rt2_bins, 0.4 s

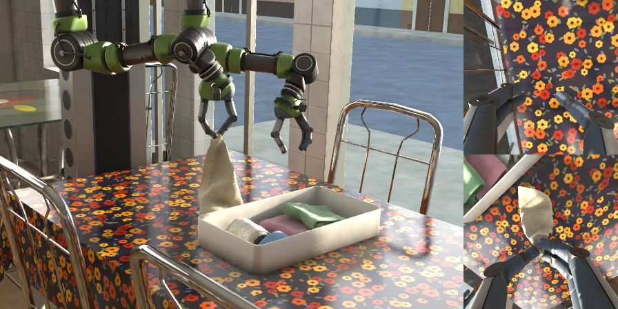R 460 53 987, -1 0 -100, -47 -88 1, 0, tips 0 -10 143, 12 4 144, -12 5 146. L 393 370 892, 24 0 -97, -18 -98 -5, 46, tips 0 32 145, 12 -31 147, -12 -31 147. Base. Camera 1882 -880 1391, -79 55 -26, 57 82 2

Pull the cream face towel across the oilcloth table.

0 107 153 94 128 128 128 255 128 128 128 128 128 128 128 128 128 124 135 128 126 134 133 161 128 128 128 128 128 128 128 128 128 128 128 128
